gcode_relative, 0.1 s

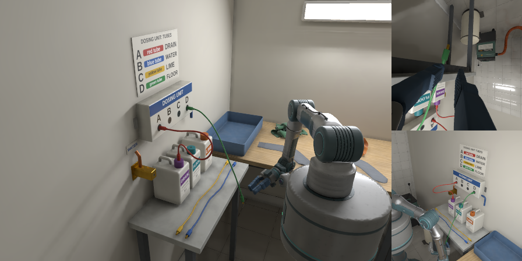R 357 -272 767, 49 80 -35, -79 58 22, 28. Base. Camera 82 971 1712, 41 -81 -43, -90 -44 -1

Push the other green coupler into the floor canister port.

G91 G1 X5.8 Y-0.1 Z-6.4
